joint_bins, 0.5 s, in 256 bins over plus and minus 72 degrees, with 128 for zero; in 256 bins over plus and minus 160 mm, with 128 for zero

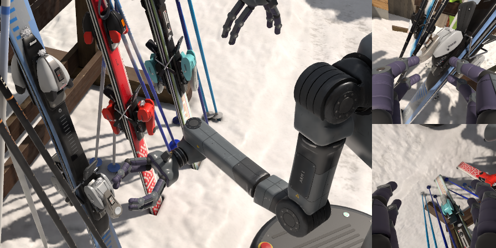R joints 88 25 -82 94 89 -97 -21, 648 5 750, 0 0 -100, 0 100 0, 151, tips 22 -87 176, 22 87 176, -22 87 176, -22 -87 176. L joints -9 -3 11 99 100 89 17, 415 543 457, -17 96 -20, 93 22 28, 61, tips 22 41 176, 22 -40 176, -22 -41 176, -22 40 176. Torso joints 359. Camera -576 970 1630, 65 -40 -64, -47 -88 8

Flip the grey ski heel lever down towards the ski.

128 128 128 128 128 128 128 255 128 128 128 128 128 128 128 128 128 128 128 128 136 132 121 102 103 140 160 82 128 125 128 128 131 128 128 131 128 128 125 128 128
